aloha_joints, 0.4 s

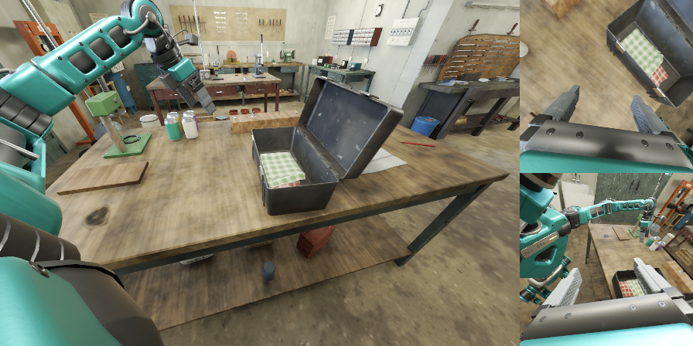R joints 98 36 -48 84 -39 91 -62, 381 -75 485, -28 84 -47, 78 49 40, 94. L joints 101 77 -74 87 -88 91 -1, 484 470 284, 41 -9 -91, -21 -98 0, 93. Torso joints 201. Camera 114 44 438, 68 40 -61, 51 -86 0
[1.762, 1.340, -1.297, 1.515, -1.541, 1.595, -0.020, 0.99, 1.709, 0.628, -0.835, 1.460, -0.685, 1.592, -1.076, 1.00, 0.201]

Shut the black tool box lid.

[1.761, 1.341, -1.297, 1.516, -1.541, 1.594, -0.020, 0.99, 1.706, 0.660, -0.916, 1.524, -0.651, 1.413, -1.072, 1.00, 0.201]
